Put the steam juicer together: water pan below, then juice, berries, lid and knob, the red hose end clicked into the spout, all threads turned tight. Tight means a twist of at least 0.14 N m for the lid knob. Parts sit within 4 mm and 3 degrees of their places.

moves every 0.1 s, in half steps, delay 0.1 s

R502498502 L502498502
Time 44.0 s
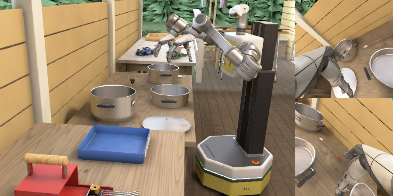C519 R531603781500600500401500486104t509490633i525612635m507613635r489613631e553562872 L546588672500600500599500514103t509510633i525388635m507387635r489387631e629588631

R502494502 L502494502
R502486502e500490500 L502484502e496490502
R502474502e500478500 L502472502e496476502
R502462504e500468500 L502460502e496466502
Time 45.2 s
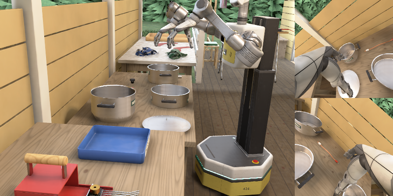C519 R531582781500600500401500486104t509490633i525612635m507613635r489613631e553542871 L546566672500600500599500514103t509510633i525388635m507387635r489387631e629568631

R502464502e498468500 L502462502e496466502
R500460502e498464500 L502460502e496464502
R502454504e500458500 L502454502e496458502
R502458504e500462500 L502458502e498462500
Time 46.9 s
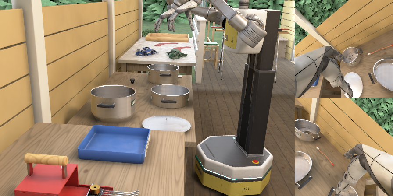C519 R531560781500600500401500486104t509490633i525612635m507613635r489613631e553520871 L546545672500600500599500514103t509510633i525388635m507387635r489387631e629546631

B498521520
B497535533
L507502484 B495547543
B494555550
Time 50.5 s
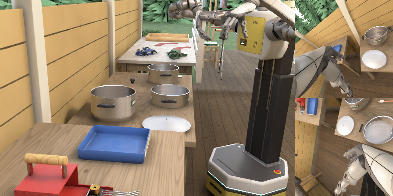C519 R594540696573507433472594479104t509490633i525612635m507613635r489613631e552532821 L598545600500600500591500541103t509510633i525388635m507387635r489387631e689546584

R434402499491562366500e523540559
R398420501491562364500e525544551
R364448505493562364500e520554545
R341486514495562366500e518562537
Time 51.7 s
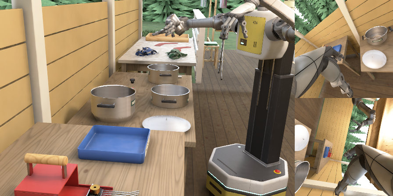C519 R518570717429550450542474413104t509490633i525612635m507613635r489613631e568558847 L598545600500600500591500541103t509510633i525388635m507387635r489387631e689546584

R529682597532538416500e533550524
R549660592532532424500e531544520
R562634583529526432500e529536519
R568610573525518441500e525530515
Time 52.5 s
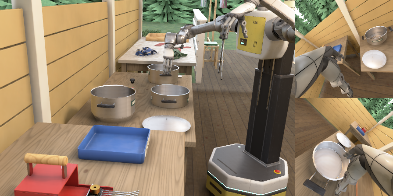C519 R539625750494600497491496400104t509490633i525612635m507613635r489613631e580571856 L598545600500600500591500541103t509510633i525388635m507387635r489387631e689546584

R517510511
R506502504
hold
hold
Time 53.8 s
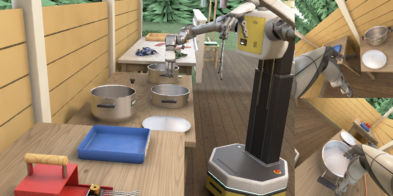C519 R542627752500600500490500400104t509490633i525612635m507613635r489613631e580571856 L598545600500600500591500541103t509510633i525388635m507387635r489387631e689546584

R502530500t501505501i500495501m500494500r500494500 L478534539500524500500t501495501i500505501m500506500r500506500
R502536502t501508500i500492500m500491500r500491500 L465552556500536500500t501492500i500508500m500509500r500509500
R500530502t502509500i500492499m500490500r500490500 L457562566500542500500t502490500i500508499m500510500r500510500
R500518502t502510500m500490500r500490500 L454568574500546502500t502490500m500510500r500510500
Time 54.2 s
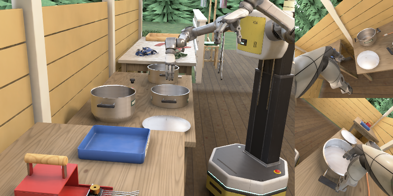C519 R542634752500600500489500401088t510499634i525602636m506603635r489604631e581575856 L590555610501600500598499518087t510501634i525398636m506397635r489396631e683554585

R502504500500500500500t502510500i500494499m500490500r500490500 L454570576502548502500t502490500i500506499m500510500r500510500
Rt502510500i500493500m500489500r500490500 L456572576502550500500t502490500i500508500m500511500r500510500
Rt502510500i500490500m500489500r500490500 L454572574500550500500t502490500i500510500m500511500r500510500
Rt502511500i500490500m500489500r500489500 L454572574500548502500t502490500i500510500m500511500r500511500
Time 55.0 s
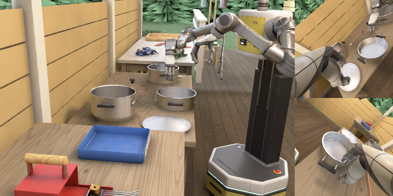C519 R542635752500600500490500401037t514524634i525579635m506576635r489576631e582576856 L570586642500600500586500450037t514476634i525421635m506424635r489424631e661575595

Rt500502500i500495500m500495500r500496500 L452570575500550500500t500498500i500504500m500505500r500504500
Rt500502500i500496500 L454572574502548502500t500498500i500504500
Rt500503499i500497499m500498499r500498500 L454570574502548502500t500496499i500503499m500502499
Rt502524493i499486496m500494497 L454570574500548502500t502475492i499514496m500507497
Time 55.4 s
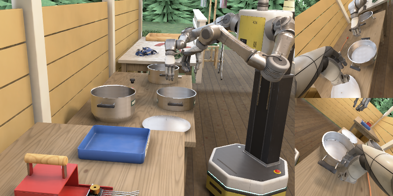C519 R542635752500600500490500401027t515529634i525572635m506571635r489572631e582576856 L559601658501600500563500422026t515471634i525428635m506429635r489428631e647582604

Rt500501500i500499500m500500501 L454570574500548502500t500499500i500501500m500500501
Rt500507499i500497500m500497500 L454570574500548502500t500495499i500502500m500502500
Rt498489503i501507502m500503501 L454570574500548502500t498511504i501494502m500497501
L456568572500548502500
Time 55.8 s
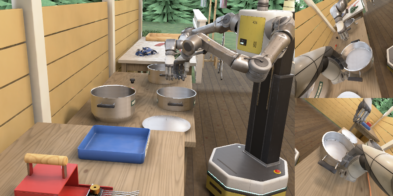C519 R542635752500600500489500401015t516537633i525567634m506569635r489572631e582576856 L548617674501600500531500405016t516464633i525432634m506431635r489428631e632585618

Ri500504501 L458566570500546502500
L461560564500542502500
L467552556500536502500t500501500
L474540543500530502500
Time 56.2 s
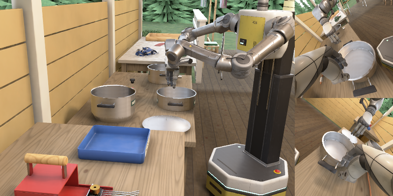C519 R542635753500600500489500401025t515530634i525571635m506571635r489572631e582576856 L539630687501600500501500400024t515469634i525429635m506429635r489428631e618585634

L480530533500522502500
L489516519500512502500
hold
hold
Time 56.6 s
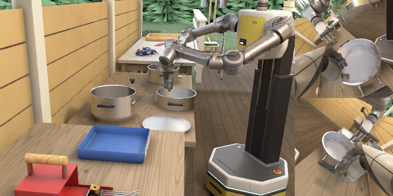C519 R542635753500600500490500401025t515530634i525571635m506571635r489572631e582576856 L536635692500600500490500401024t515470634i525429635m506429635r489428631e613584642

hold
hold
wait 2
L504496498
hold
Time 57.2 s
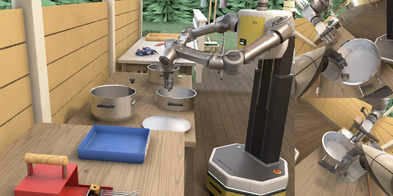C519 R542635753500600500489500401025t515530634i525571635m506571635r489572631e582576856 L536635692500600500490500400024t515470634i525429635m506429635r489428631e613584642

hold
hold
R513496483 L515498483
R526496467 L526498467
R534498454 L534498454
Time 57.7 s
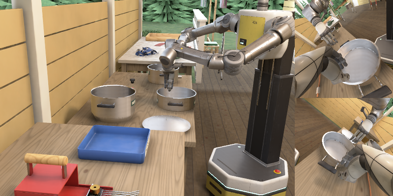C519 R543635750500600500490500401025t515530634i525571635m506571635r489572631e581578854 L537635690500600500490500400024t515470634i525429635m506429635r489428631e615585638

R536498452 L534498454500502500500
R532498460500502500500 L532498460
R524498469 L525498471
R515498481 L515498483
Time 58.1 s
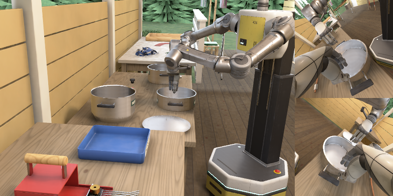C519 R550635742500600500489500401025t515530634i525571635m506571635r489572631e580584849 L544634681500600500489500401024t515470634i525429635m506429635r489428631e621587631

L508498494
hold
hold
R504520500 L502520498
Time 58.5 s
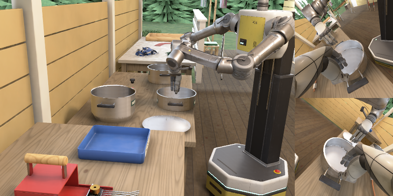C519 R551635740500600500489500401025t515530634i525571635m506571635r489572631e580584849 L545635680500600500489500401024t515470634i525429635m506429635r489428631e622587630

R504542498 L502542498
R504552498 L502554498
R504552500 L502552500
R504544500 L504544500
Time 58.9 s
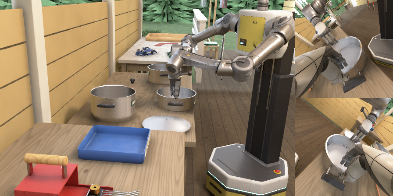C519 R551645740501600500489500401025t515530634i525571635m506571635r489572631e582590847 L545645679500600500489500401024t515470634i525429635m506429635r489428631e622591633

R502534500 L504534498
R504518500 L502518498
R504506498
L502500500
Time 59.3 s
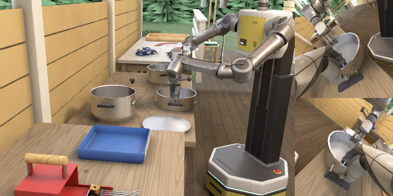C519 R551650740500600500489500401024t515532634i525571635m506571635r489572631e583592847 L545650679500600500489500401022t516468634i525429635m506429635r489428631e622592634

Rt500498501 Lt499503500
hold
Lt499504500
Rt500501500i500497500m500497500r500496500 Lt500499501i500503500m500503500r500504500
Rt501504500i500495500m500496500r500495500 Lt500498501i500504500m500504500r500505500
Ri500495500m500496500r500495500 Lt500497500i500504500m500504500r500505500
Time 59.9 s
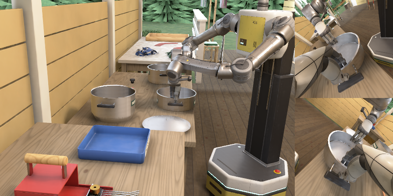C519 R551650740500600500489500401021t516532634i525570635m506570635r489570631e583593847 L545650680500600500489500401021t516468634i525431635m506431635r489430631e622592634

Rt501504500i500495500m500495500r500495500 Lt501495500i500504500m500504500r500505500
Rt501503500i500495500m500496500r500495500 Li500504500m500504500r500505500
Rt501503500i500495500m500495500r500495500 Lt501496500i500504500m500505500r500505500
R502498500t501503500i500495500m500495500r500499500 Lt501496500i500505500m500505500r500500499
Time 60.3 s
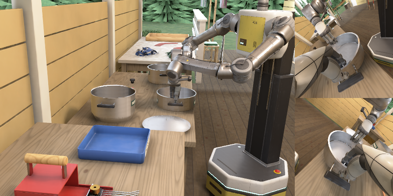C519 R551650740500600500489500401010t516537634i525563636m506564635r489564632e583593847 L545650679500600500489500401010t516463634i525436635m506436635r489435632e622592634

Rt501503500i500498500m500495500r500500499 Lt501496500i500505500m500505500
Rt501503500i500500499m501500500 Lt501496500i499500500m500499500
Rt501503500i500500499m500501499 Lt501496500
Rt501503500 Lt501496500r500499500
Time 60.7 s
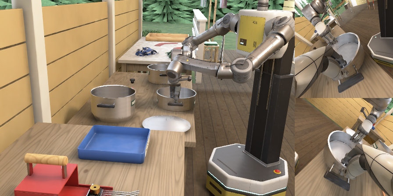C519 R551650740500600500489500401005t517541634i525562636m507562636r489564631e583593847 L545650680500600500489500401004t517458634i525438636m506437636r489435631e622592634

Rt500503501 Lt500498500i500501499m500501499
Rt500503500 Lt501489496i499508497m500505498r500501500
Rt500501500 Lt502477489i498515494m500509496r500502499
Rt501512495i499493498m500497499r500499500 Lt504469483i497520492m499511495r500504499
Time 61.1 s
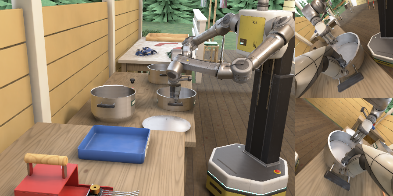C519 R551650740500600500489500401003t517544634i525563635m506563635r489565631e583593847 L545650679500600500489500401000t518454633i524438635m507438635r489435631e622593634

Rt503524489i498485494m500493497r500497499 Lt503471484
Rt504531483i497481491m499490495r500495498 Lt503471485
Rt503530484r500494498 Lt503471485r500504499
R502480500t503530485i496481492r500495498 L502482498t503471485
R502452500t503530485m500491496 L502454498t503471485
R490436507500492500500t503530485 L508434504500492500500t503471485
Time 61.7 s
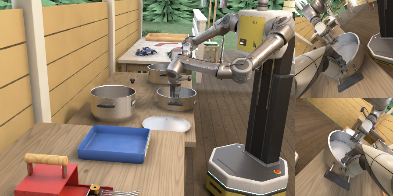C519 R551647740500600500489500401000t518546633i526561635m506562634r489564631e583591847 L544647680500600500489500401000t518454633i523439635m506438635r489436631e622592633

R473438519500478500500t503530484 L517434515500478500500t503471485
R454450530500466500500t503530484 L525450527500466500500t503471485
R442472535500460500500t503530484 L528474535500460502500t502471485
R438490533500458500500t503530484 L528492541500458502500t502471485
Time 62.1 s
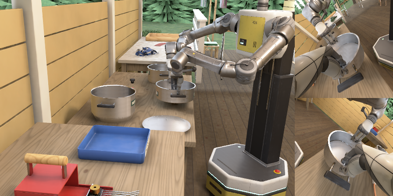C519 R542638745501600500510500401000t518546633i526561635m506561634r489564631e575577848 L548637685500600500510500401000t518454633i523439635m506438635r489436631e628594628

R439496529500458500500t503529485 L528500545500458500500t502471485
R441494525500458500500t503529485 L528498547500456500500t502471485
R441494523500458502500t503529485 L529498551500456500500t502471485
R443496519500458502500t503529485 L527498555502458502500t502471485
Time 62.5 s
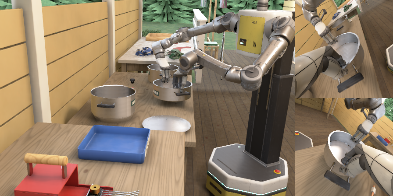C519 R529639751501600499540499408000t518546633i526561635m506561634r489564631e568574841 L553638695501600499540499408000t518454633i523439635m506438635r489436631e636602629

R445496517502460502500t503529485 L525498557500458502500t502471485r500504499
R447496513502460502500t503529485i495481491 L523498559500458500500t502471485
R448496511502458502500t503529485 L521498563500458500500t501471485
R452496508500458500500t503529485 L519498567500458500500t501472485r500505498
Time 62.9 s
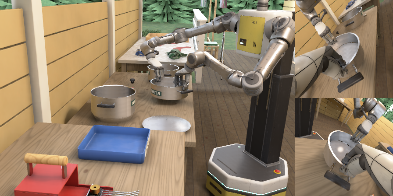C519 R517639754501600499566499425000t518546633i520561635m506562635r489564631e561575828 L557639708501600500566499425000t518454633i523439635m506438635r489436631e639612637

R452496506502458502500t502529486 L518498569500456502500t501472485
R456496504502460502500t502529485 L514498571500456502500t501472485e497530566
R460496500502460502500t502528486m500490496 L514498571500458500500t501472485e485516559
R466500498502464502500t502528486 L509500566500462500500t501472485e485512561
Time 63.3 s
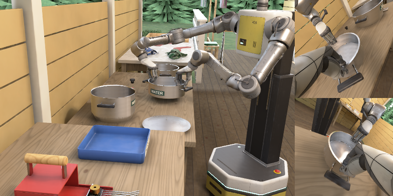C519 R507640755501600499586498448000t518546633i519560635m506562635r489564631e554573811 L559639723500600500585500448000t518454633i523439635m506438635r489436631e639618650

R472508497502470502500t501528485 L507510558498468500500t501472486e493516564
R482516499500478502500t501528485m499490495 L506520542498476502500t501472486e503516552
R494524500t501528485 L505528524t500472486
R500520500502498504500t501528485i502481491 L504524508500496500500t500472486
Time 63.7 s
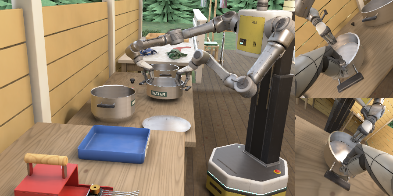C519 R503644754502600499593498463000t518546633i519560635m506561635r489564631e552573799 L560644732500600500593500463000t518454633i523439635m506438635r489436631e639622660

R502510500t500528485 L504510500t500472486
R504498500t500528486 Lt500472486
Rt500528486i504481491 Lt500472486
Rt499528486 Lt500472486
